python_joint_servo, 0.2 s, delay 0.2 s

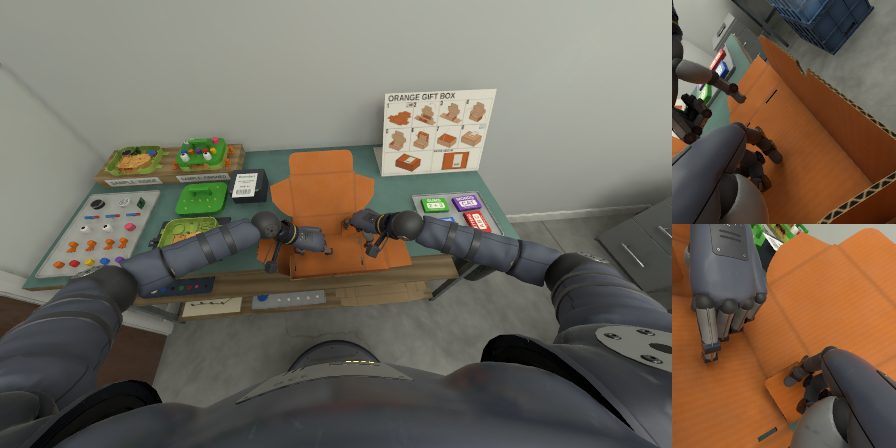R joints 36 47 -68 108 33 -39 27, 485 -111 48, 10 10 -99, 77 63 14, 49, tips 15 3 124, 15 90 125, 6 44 75, -10 40 66, -22 39 60. L joints 47 33 -79 93 74 -45 -50, 455 28 12, 18 -2 -98, 11 99 0, 44, tips 15 -7 119, 15 -87 120, 6 -44 74, -10 -40 66, -22 -39 59. Torso joints 770. Base. Head -6 56. Camera 119 -6 670, 56 -6 -83, -10 -99 0
right.servo_j([0.635, 0.826, -1.194, 1.886, 0.570, -0.687, 0.478])
right.gripper.move(0.049)
right.move_thumb(0.015, 0.003, 0.124)
right.move_index(0.015, 0.090, 0.125)
right.move_middle(0.006, 0.044, 0.075)
right.move_ring(-0.010, 0.040, 0.066)
right.move_little(-0.022, 0.039, 0.060)
left.servo_j([0.821, 0.572, -1.375, 1.620, 1.289, -0.781, -0.870])
left.gripper.move(0.044)
left.move_thumb(0.015, -0.007, 0.119)
left.move_index(0.015, -0.087, 0.120)
left.move_middle(0.006, -0.044, 0.074)
left.move_ring(-0.010, -0.040, 0.066)
left.move_little(-0.022, -0.039, 0.059)
torso.move(0.770)
base.move(0.000, 0.000, 0.000)
head.move(-0.105, 0.976)

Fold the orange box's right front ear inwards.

right.servo_j([0.640, 0.947, -1.227, 1.907, 0.764, -0.552, 0.395])
right.move_index(0.014, 0.091, 0.125)
right.move_little(-0.021, 0.039, 0.060)
left.servo_j([0.819, 0.559, -1.384, 1.599, 1.278, -0.785, -0.867])
left.gripper.move(0.046)
left.move_thumb(0.014, -0.007, 0.119)
left.move_index(0.015, -0.093, 0.120)
left.move_middle(0.006, -0.044, 0.075)
left.move_little(-0.021, -0.039, 0.060)
